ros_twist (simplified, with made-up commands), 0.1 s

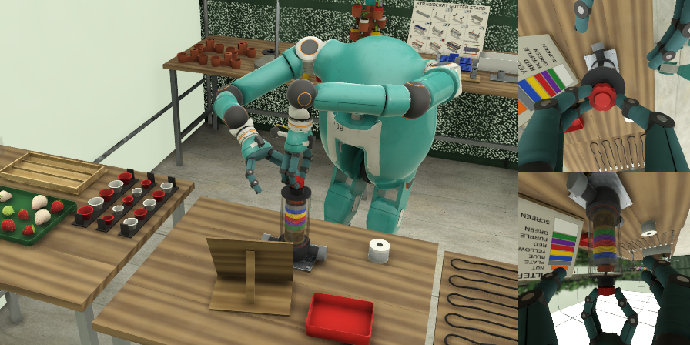R 566 5 199, 27 82 -50, -95 30 -1, 110, tips 0 -64 146, 12 63 147, -12 63 147. L 587 87 247, 0 0 -100, -100 -3 0, 29, tips 0 24 145, 12 -23 146, -12 -22 146. Base. Camera 1661 782 975, -69 -53 -49, -61 79 1

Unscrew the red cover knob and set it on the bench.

right_twist: {linear: {x: 0.000, y: 0.000, z: 0.000}, angular: {x: 0.00, y: 0.00, z: 0.00}}
right_gripper: {position: 0.110}
right_thumb: {thumb_x: 0.000, thumb_y: 0.000, thumb_z: 0.000}
right_index: {index_x: 0.000, index_y: 0.000, index_z: 0.000}
right_middle: {middle_x: 0.000, middle_y: 0.000, middle_z: 0.000}
left_twist: {linear: {x: 0.002, y: -0.005, z: -0.002}, angular: {x: 0.00, y: 0.00, z: 2.16}}
left_gripper: {position: 0.014}
left_thumb: {thumb_x: 0.000, thumb_y: 0.000, thumb_z: 0.000}
left_index: {index_x: 0.000, index_y: 0.000, index_z: 0.000}
left_middle: {middle_x: 0.000, middle_y: 0.000, middle_z: 0.000}
cmd_vel: {linear: {x: 0.000, y: 0.000}, angular: {z: 0.00}}
